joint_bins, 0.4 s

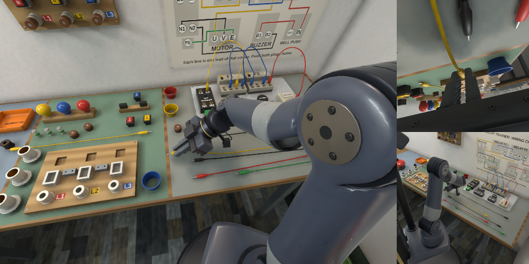R joints -34 24 103 55 64 62, 282 349 45, -38 62 -68, -85 -53 0, 10. Torso joints 327. Base. Head 20 52. Camera 11 179 545, 58 21 -79, 34 -94 0

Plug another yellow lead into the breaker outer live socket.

119 144 63 59 168 151 0 128 128 128 128 128 128
